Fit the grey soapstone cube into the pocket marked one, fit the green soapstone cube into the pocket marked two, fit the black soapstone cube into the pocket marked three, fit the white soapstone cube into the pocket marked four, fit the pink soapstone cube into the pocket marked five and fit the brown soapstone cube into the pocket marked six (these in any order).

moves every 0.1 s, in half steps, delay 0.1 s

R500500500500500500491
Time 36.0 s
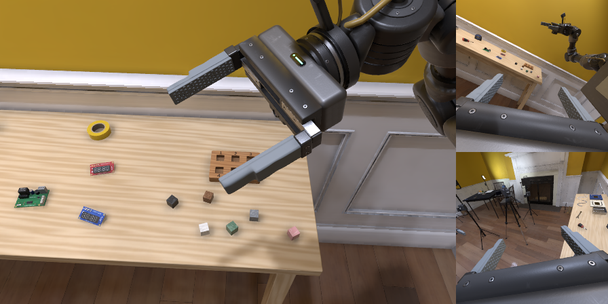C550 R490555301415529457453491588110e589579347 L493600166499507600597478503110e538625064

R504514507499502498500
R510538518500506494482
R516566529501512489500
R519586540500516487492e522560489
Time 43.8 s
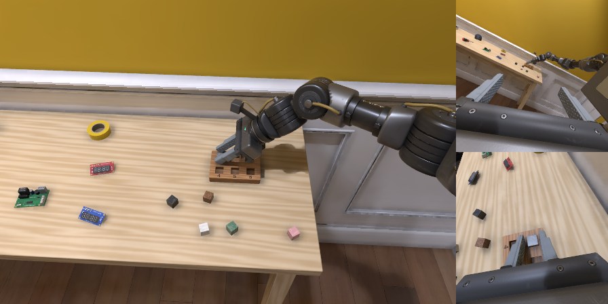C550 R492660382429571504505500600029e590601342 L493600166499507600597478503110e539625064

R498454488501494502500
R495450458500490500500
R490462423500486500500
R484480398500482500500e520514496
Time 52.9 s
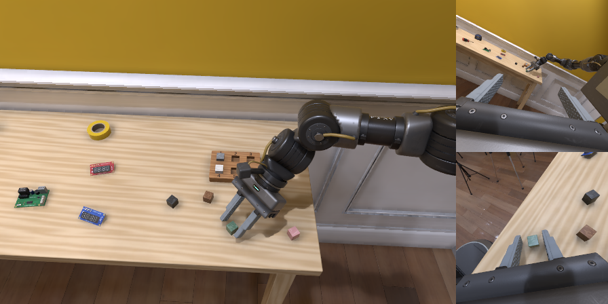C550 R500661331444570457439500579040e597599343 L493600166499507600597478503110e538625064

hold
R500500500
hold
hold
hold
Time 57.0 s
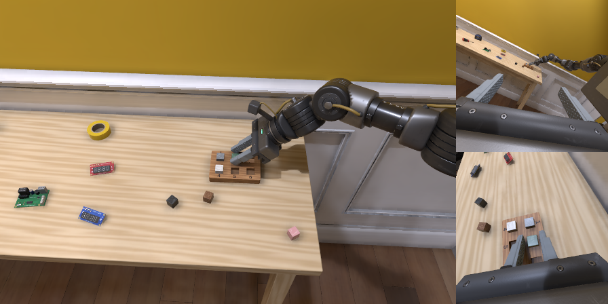C550 R502660381429570503504500600029e600601342 L493600166499507600597478503110e538625064

hold
hold
R501476497500498500511
R504456492500494500500e508484506
R519448467500486500500e528488501
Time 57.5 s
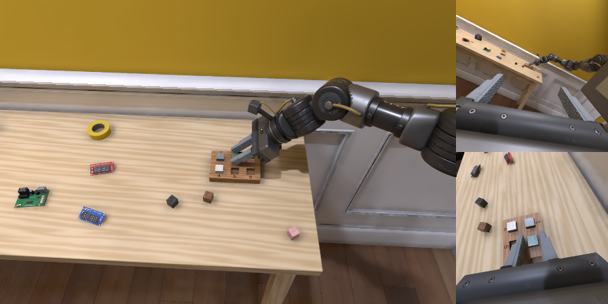C550 R502659381429570503504500600029e600600342 L493600166499507600597478503110e538625064

R538460435499478498500e546502493
R554478413499472498500
R561492402499470498500
R564500399499470498500
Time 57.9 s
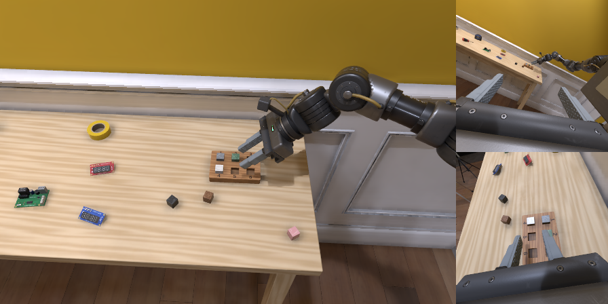C550 R508650370430571494491500600040e608600341 L493600166499507600597478503110e538625064

R563502397499470498500
R562502398499470498500
R563502396499470498500
R562502400499470498500
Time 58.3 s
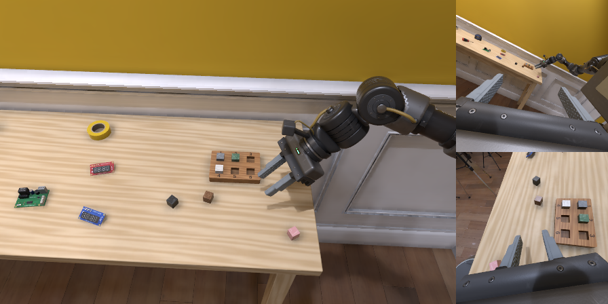C550 R521651350433572480471499596040e621604336 L493600166499507600597478503110e538625064

R561506402499472498500
R549518423499474498500
R533530445497480499500
R516524472498488501500
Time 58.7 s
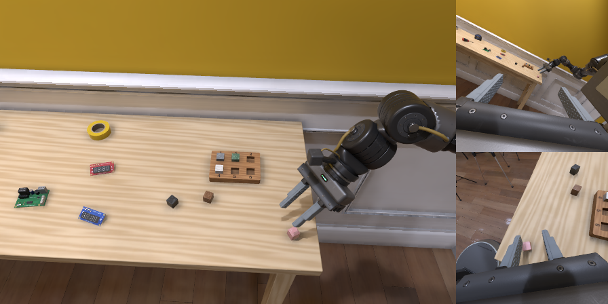C550 R533652332439573469454499589040e631607331 L493600166499507600597478503110e538625064

R505510490
R501502497500498500500
hold
hold
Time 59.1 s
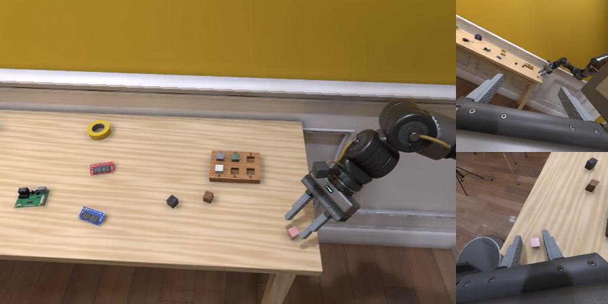C550 R535655329441573465449500586040e632608330 L493600166499507600597478503110e538625064

R498514501500506500500
R496528501500510500500
R496532501500510500500
R498526501
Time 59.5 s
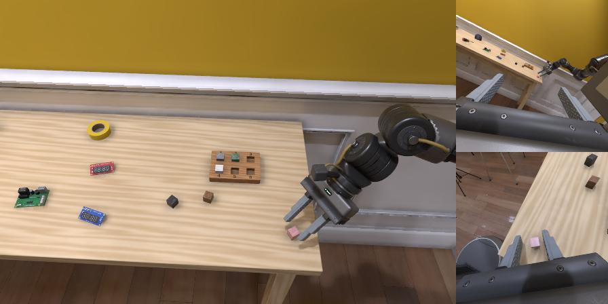C550 R534658329440573467452500588040e632610328 L493600166499507600597478503110e538625064

R500516500
hold
hold
R500500500500500500460
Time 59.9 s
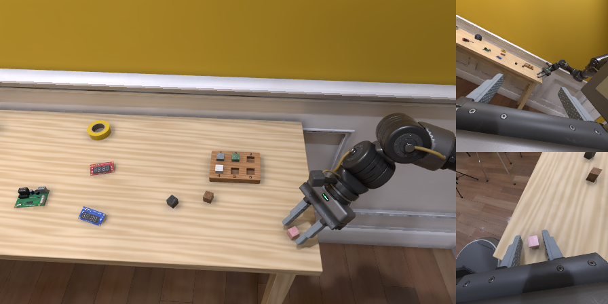C550 R534662329439573469454500589040e633611327 L493600166499507600597478503110e538625064

hold
hold
hold
hold
hold
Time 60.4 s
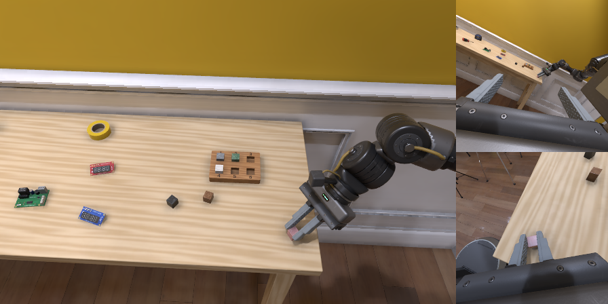C550 R534662329439573469454500589019e633611327 L493600166499507600597478503110e538625064

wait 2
R501474502500504500500
R497450505500506500500
R485432518500512500500
R470436537500520500500
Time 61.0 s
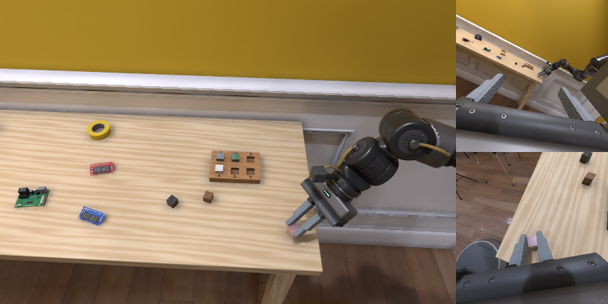C550 R534657329438573470456500590019e633610328 L493600167499507600597478503110e538625064

R452456560500524500500
R439482579500526500500
R432498587500526500500
R430500590500526500500
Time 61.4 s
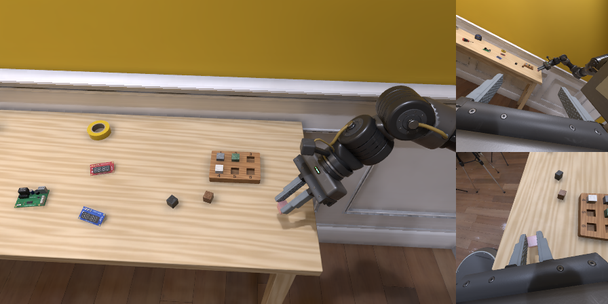C550 R525648340435573479470500595019e627606333 L493600166499507600597478503110e538625064

R432500587500526500500
R434500587502526499500
R435502586502526499500
R438506581503526501500
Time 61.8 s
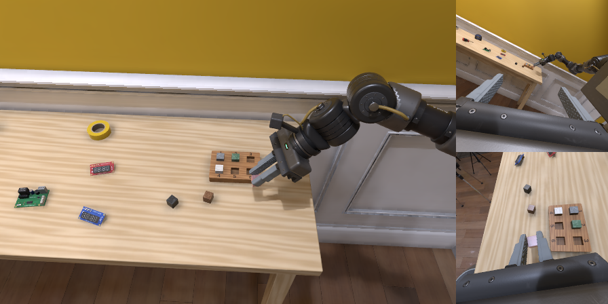C550 R511648358432573490487501599019e614601339 L493600166499507600597478503110e538625064

R453522564503522501500
R471536541502518499500
R487540519500512500500
R496532506
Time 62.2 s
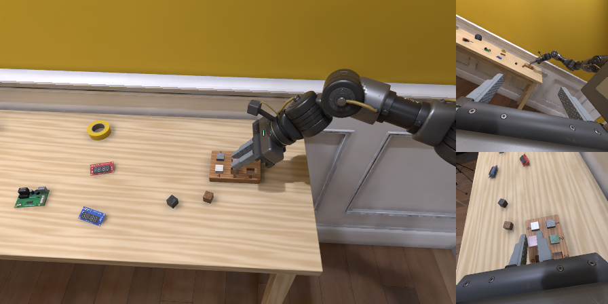C550 R502652371432573501502500600019e604598342 L493600166499507600597478503110e538625064

R500518500
hold
hold
R502504499
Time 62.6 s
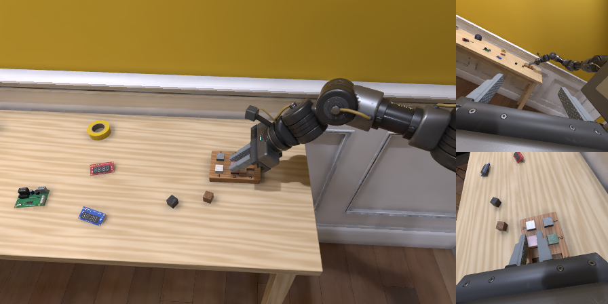C550 R501656372431573503504500600019e604600342 L493600166499507600597478503110e538625064

R502506499
R500508500
R500508500e499510496
R499510498
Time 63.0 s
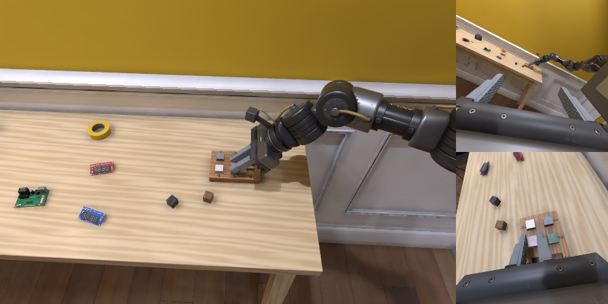C550 R501657372431573503504500600019e604600342 L493600166499507600597478503110e538625064

R499510498
R500510500
R500510500
hold
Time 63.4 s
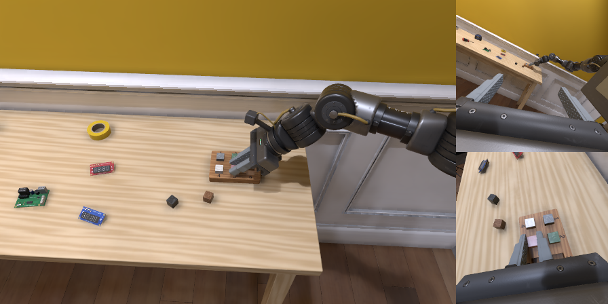C550 R501659371432573503504500600019e603602341 L493600166499507600597478503110e538625064

hold
hold
R502502499500500500510
hold
hold
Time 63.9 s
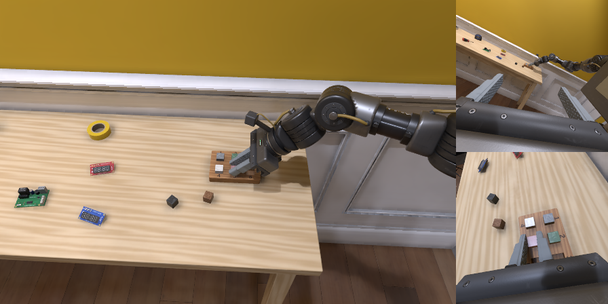C550 R501660371431573503504500600024e603602341 L493600166499507600597478503110e538625064

hold
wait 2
R498476501500502500511
R493456498500508500500
R472450486501518502500
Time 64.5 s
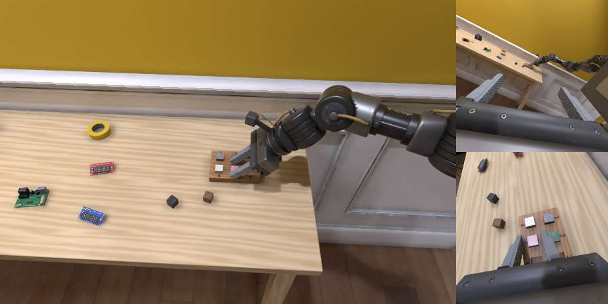C550 R501659371431573503505500600040e604602341 L493600166499507600597478503110e538625064

R448460469501528504500
R423474458501534504500
R413490453501536504500e436522496
R411498451501538504500e420536488
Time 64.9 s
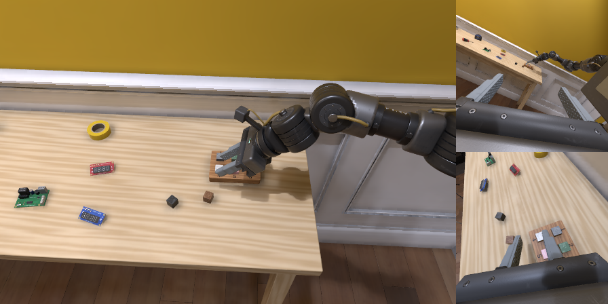C550 R492651366432571515522500598040e600601342 L493600166499507600597478503110e538625064

R414500448501538504500e410554475
R414500450504536505500
R419504451504534505500
R435518460501530504500
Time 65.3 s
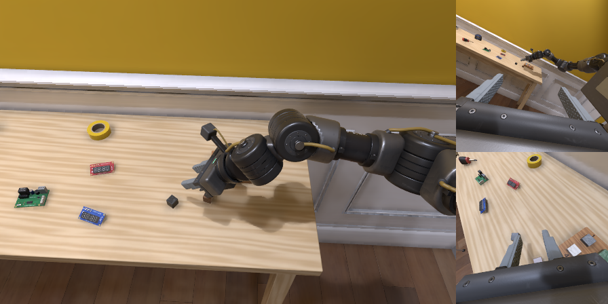C550 R474650357436569534546500589040e582611337 L493600167499507600597478503110e538625064

R458528474501526502500
R481524487
R494510496501506502500
hold
